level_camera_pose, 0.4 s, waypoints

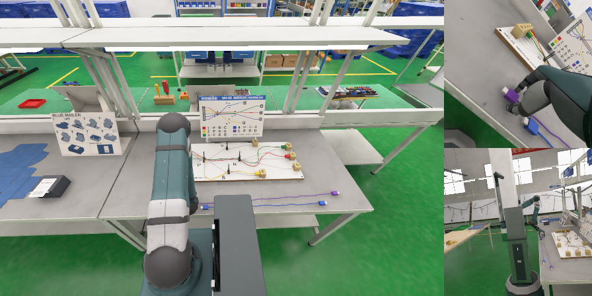R -161 874 423, 2 100 0, -9 0 100, 18, tips 15 24 125, 16 70 126, 6 43 74. Base. Head -92 46. Camera 1709, 0 72 70, 100 0 0
R460719356502600500491500600018t500500500i500500500m500500500 B500500500 E500500

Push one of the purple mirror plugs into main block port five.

R460718356502600500491500600005t500510500i500491500 E501500
